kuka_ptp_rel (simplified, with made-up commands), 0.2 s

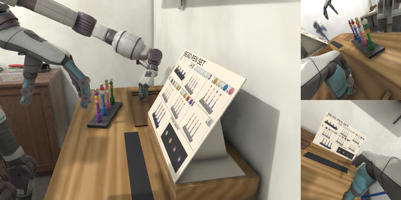R joints 67 85 -75 136 -136 60 -118, 488 -348 290, 0 0 -100, 100 0 0, 119, tips 21 -14 152, 30 130 154, 6 130 155. L joints 64 41 -78 53 118 -76 -100, 663 333 20, -11 -4 -99, 18 98 -6, 2, tips 24 -40 133, 27 -71 135, 9 -55 84. Torso joints 566. Base. Camera 720 -845 482, -1 93 -37, 100 1 -1

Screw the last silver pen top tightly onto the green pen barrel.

R: PTP_REL {A1 -0.10, A2 0.00, A3 -0.08, A4 0.00, A5 -0.07, A6 -0.04, A7 0.04}
L: PTP_REL {A1 1.52, A2 -4.34, A3 0.14, A4 -10.10, A5 0.21, A6 -4.30, A7 -5.46}
L: GRIP(0.6)
L: SET_middle({middle_x 0.0, middle_y 0.0, middle_z -1.2})
